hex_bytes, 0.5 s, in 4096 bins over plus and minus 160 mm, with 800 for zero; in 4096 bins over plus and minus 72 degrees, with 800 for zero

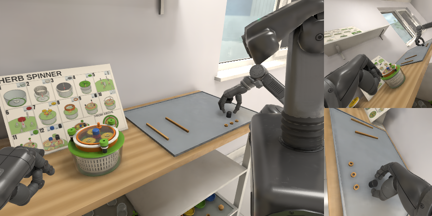R 344 427 955, -1 100 0, -99 -1 17, 36, tips 15 21 124, 23 71 125, 6 72 125, -10 40 66, -22 40 59. L -218 286 329, 12 64 76, -10 76 -64, 0, tips 21 -44 80, 18 -47 124, 6 -44 74, -10 -40 66, -22 -39 60. Base. Camera 467, 1 40 92, 100 -2 0

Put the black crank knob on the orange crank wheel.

80E7FE875800800800C4A8038538018007A08007FF7A8800800800800800800800800800800800800800FFF800800800800800800800800800800800800800800800800800800
